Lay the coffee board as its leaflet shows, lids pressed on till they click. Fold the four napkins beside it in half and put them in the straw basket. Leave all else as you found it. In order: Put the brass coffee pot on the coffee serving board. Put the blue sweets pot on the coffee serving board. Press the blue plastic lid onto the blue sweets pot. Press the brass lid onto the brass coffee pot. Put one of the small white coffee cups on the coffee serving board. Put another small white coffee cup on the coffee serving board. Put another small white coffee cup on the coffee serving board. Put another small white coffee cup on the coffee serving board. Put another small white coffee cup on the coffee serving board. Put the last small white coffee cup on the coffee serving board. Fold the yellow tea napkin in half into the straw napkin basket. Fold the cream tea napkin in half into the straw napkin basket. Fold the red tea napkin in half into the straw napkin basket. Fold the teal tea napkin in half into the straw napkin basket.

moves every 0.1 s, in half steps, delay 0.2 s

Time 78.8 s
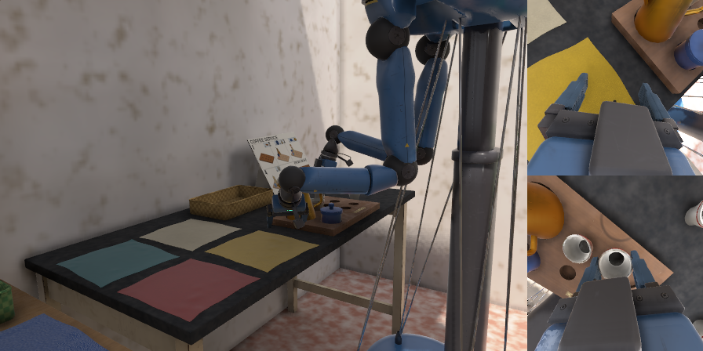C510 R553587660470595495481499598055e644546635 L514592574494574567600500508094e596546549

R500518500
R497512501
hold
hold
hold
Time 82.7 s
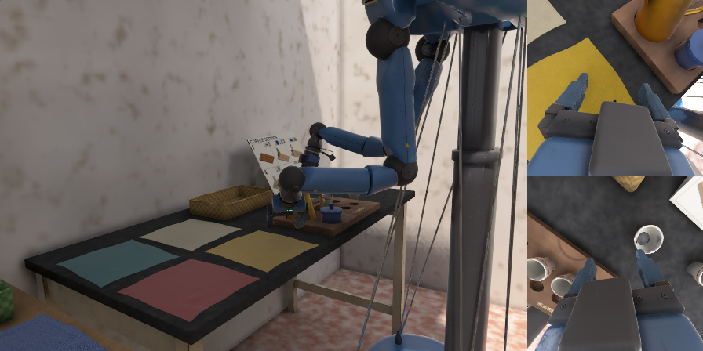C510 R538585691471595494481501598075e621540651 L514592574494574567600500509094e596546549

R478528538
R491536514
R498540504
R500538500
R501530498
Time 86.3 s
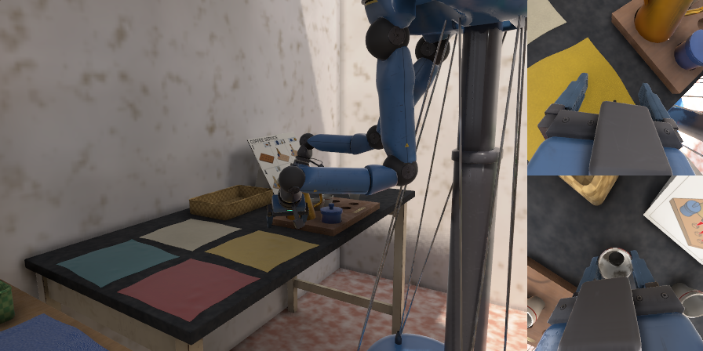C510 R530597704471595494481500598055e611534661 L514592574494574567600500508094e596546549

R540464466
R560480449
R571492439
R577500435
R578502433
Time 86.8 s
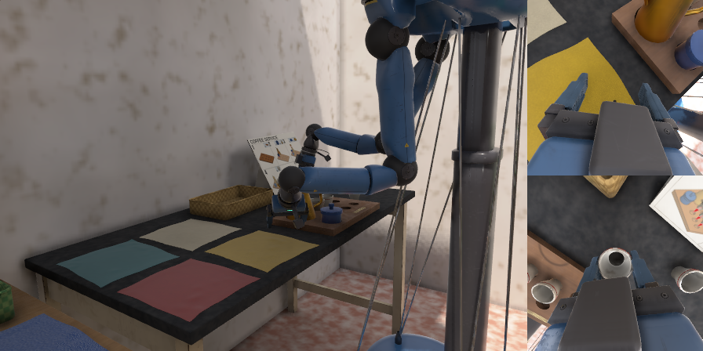C510 R538587697471595495481500598055e620539654 L514592574494574567600500508094e596546549

R578502433
R577502435
R574504438
R566508445
R540516466
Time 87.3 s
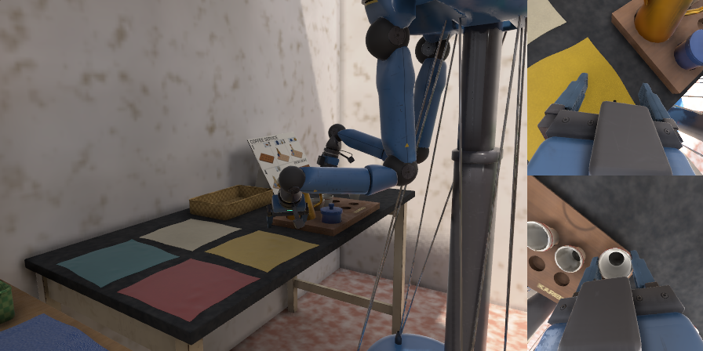C510 R560587679470595495481500598055e642546638 L514592574494574567600500508094e596546549

R515522487
R501520498
R497512501
hold
R500500500
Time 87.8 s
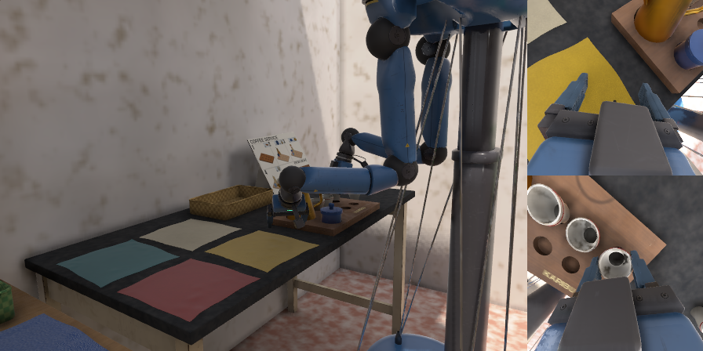C510 R569591671471595494481500598055e652547631 L514592574494574567600500508094e596546549

hold
hold
R500502500
R500504500
R500508500
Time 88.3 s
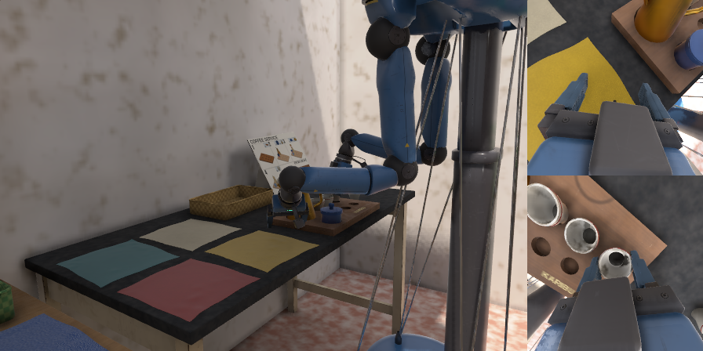C510 R569591671471595494481500598055e652547631 L514592574494574567600500508094e596546549

R500512500
R500512500
R500512500
R500510500
R500506500
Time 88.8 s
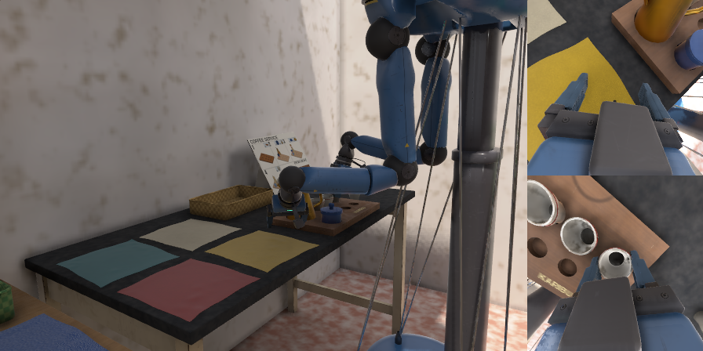C510 R569594671471595494481500598055e652547631 L514592574494574567600500508094e596546549

hold
hold
R500500500500500500513
hold
hold
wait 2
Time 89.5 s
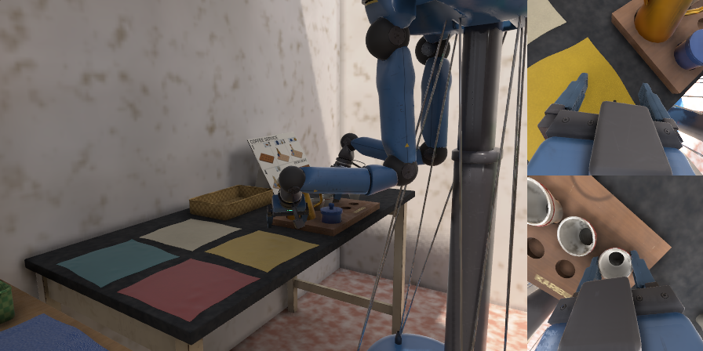C510 R569596671471595494481500598055e652547631 L514592574494574567600500508094e596546549

hold
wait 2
R500490500
R500480500
R500468500
R504456502
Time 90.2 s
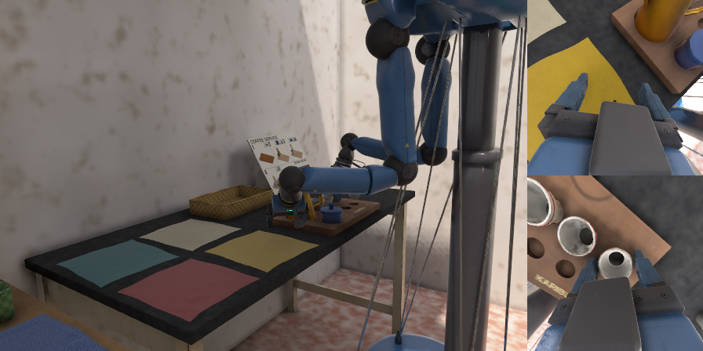C510 R569595671471595494481500598068e652547631 L514592574494574567600500508094e596546549

R515454511
R530462525501500498505
R548482543501498498500
R560500555501496498509
R566506558
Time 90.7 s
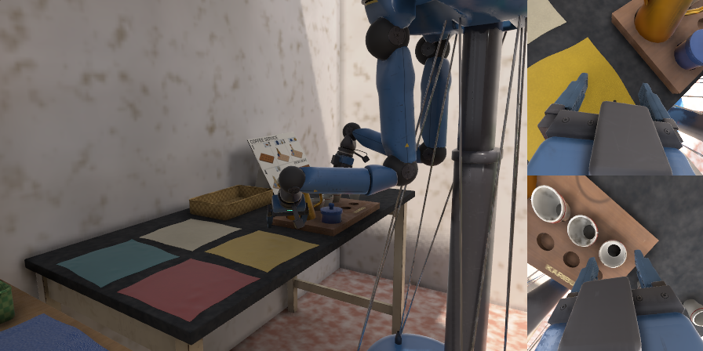C510 R572584674471596495481500598068e652547631 L514592574494574567600500508094e596546549

R566508558500498496503
R561514553
R553524547502498496500
R533534529
R513540510
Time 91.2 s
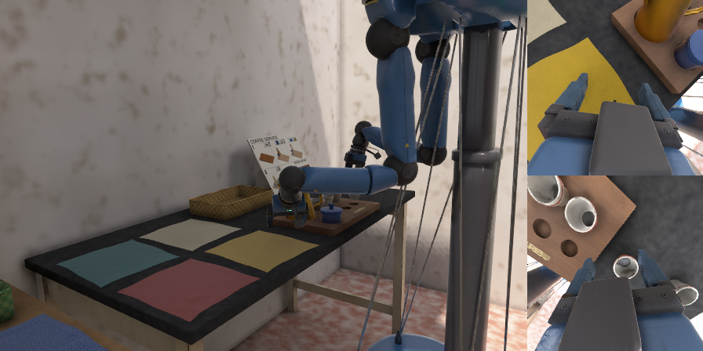C510 R589586689473596494478500598080e651547630 L514592574494574567600500508094e596546549

R504540502
R502538501
R500528500
R500518500
R500508500
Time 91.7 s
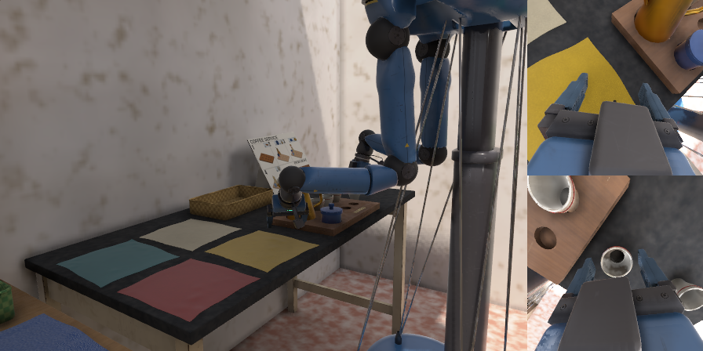C510 R594596693474596494477500597080e652547629 L514592574494574567600500508094e596546549

hold
hold
R500500500500500500496
hold
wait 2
R500498500500500500496
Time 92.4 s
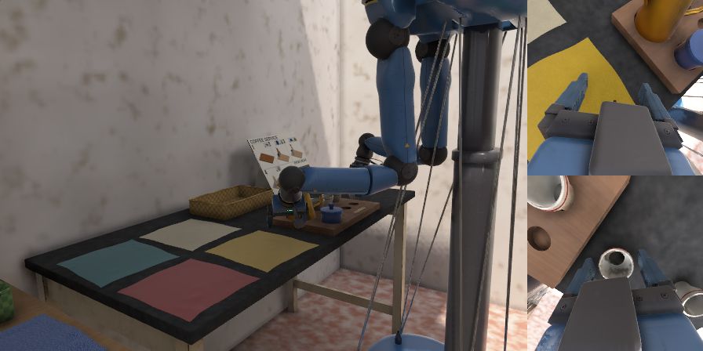C510 R594599693474596494478500597080e652547629 L514592574494574567600500508094e596546549

hold
R501500498500500500496
hold
R500500500500500500496
hold
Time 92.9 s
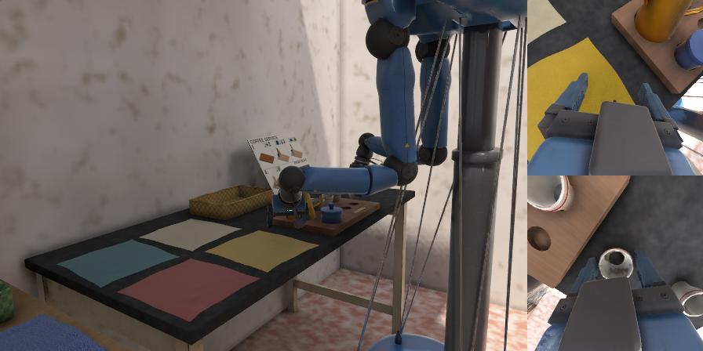C510 R594599693474596494478500597068e652547629 L514592574494574567600500508094e596546549

R500498500500500500496
hold
R500500500500500500496
hold
R500500500500500500496
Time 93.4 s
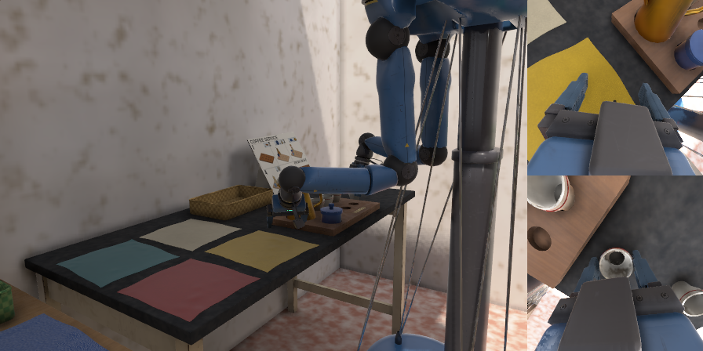C510 R594598693474596494478500597060e652547629 L514592574494574567600500508094e596546549

hold
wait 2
R500492500500500500496
R500482500
R500470500
R500458496
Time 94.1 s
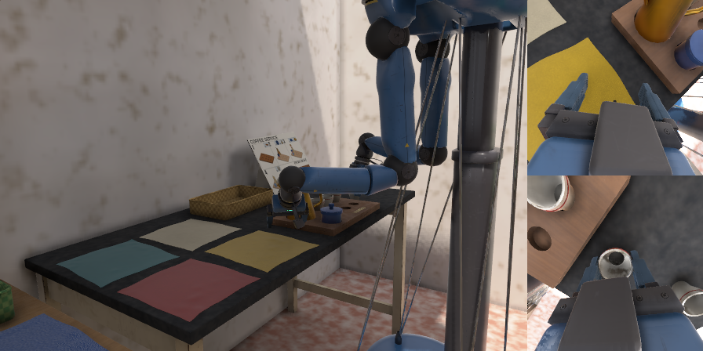C510 R594598693474596494478500597055e652547629 L514592574494574567600500508094e596546549

R502454481
R505460462
R505474438
R505490418
R501498410
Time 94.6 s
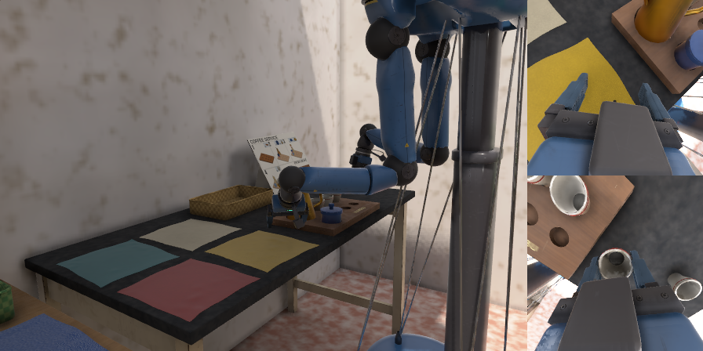C510 R594588689474596495478500597055e653546627 L514592574494574567600500508094e596546549

R492498410
R477498414
R461500419
R449500425
R446500428
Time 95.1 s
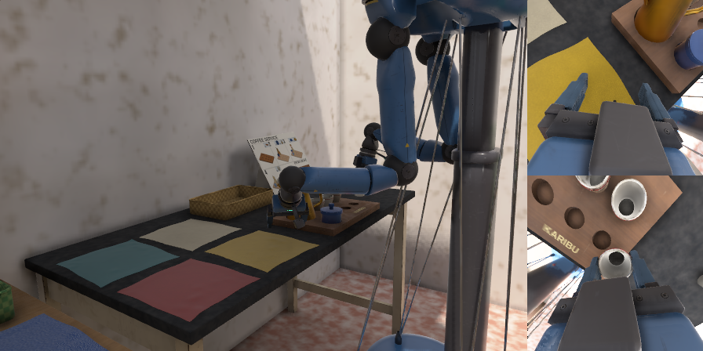C510 R592586665475597495478499597055e668543618 L514592574494574567600500508094e596546549

R444500427
R442500426
R440500430
R439500433
R441506439
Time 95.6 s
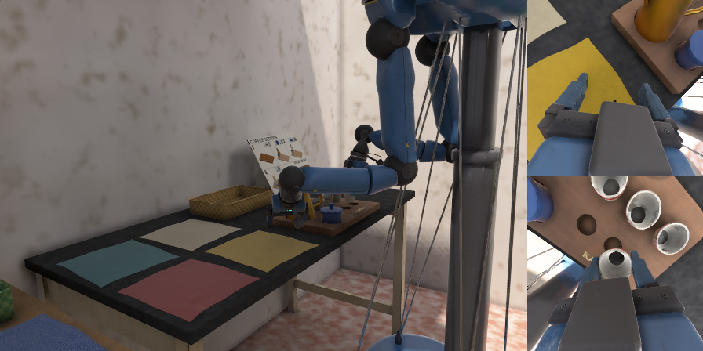C510 R578586644474597495478499597055e669544628 L514592574494574567600500508094e596546549

R449512449
R470516470
R490520489
R498516499
R500510500
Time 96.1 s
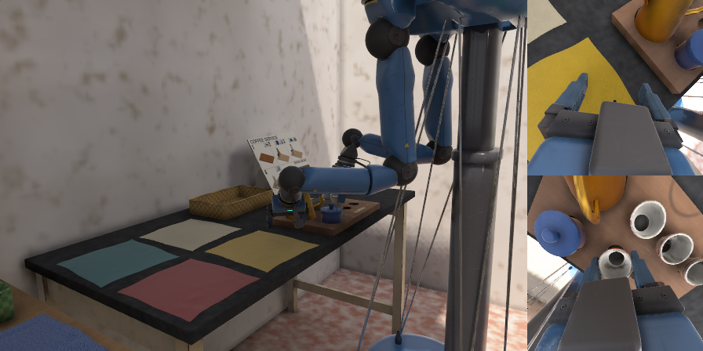C510 R564589630474596494478500597055e658546633 L514592574494574567600500509094e596546549

hold
hold
hold
hold
R500502500
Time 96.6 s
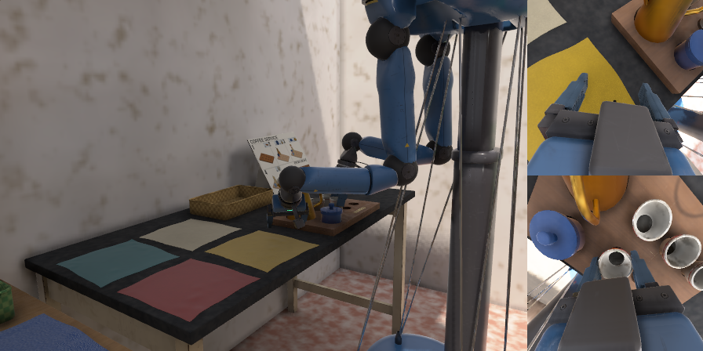C510 R564591630474596494478500597055e658546633 L514592574494574567600500508094e596546549

R499504502
R497508501
R498510499
R500512500
R500512500
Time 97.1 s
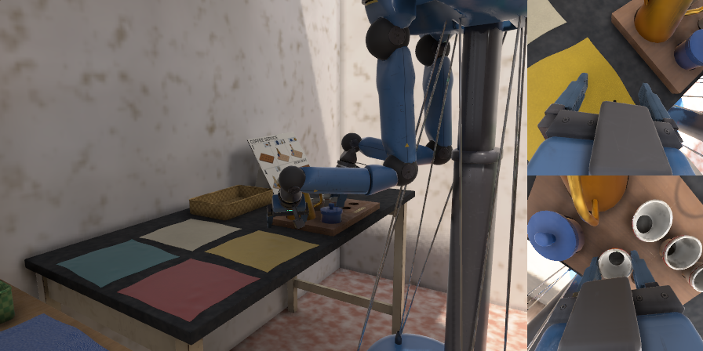C510 R564593630474596494478500597055e658546633 L514592574494574567600500508094e596546549

R500510500
R500506500
hold
hold
R500500500500500500512
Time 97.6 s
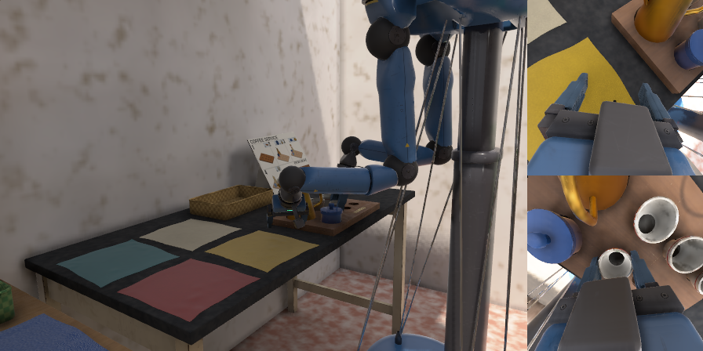C510 R564595630474596494478500597055e659546633 L514592574494574567600500508094e596546549

hold
hold
hold
hold
hold
R500500500
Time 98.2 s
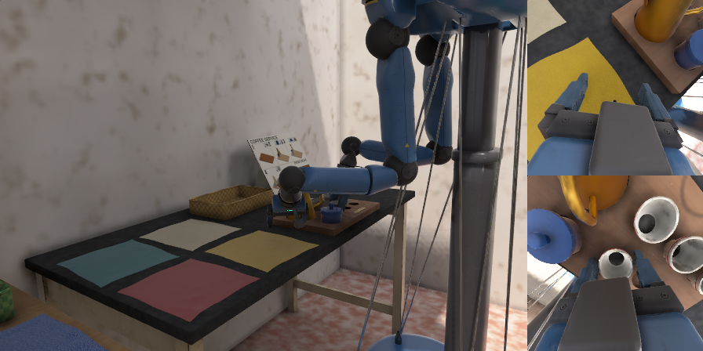C510 R564596630474596494478500597067e659546633 L514592574494574567600500508094e596546549

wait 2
R500490500
R500480500
R500466500
R503454504
R509454522
R519464544501500498503
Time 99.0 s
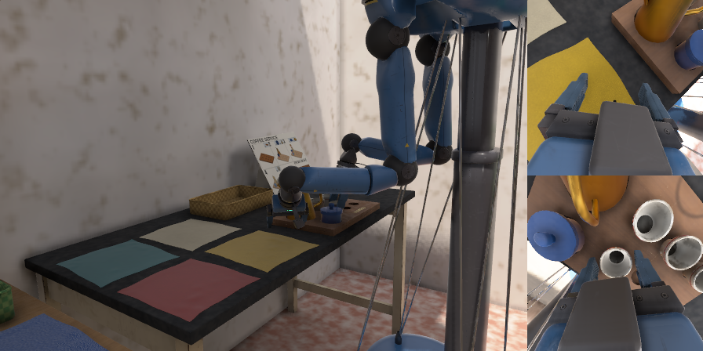C510 R564591630474596494478500597067e658546633 L514592574494574567600500508094e596546549

R531480566
R538494580500500500500
R539502585
R539504585
R539502585
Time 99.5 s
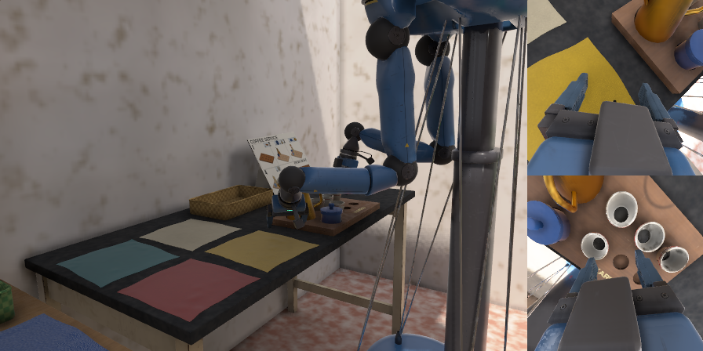C510 R570583643474596494477500597070e661546631 L514592574494574567600500508094e596546549

R539502587
R539504587502500501503
R539504587
R540502588501500498500
R539502587501500498504
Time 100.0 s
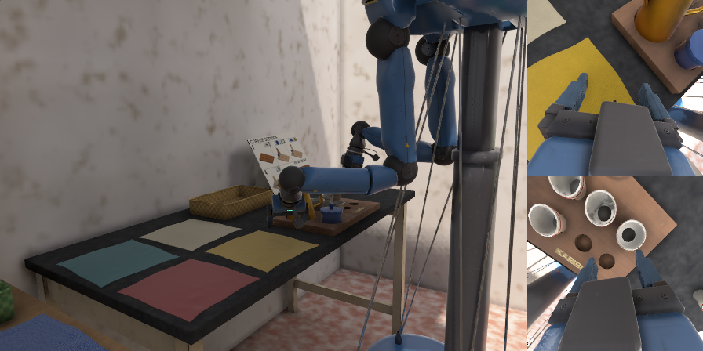C510 R581584667474596494477500597070e660546626 L514592574494574567600500508094e596546549

R539504587
R539504587
R539502587
R539502587
R540502588
